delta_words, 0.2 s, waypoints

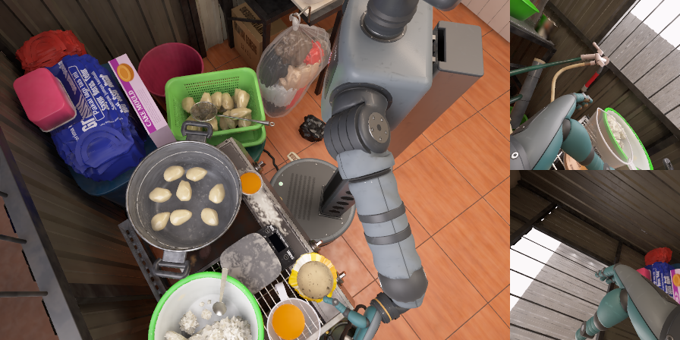R -172 410 598, -65 -15 -74, -76 10 65, 96, tips 15 -12 123, 21 106 124, 4 106 125, -13 107 122, -28 104 102. L 162 851 -90, -99 13 10, 10 1 99, 96, tips 16 22 117, 21 -116 118, 4 -116 120, -13 -117 116, -28 -113 95. Camera 1750, -1 94 35, 100 1 0

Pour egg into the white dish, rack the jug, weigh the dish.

R right 0 L right 10 up 10 away 110 tipnear 2 cw 1 tipright 10 close 1t499490504i500507503m500504502r500504502l500503503
